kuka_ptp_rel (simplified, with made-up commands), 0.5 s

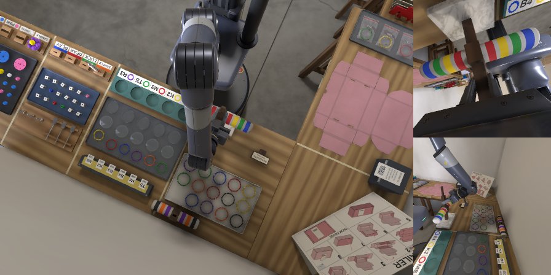R joints -26 46 91 20 95 -163, 280 191 196, -82 -1 -57, 1 -100 1, 27. Torso joints 541. Base. Camera 441 212 1108, -6 -4 -100, -43 91 -1

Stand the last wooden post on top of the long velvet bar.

PTP_REL {A1 -0.06, A2 0.12, A3 -0.02, A4 0.05, A5 -0.11, A6 0.01}
GRIP(43.8)
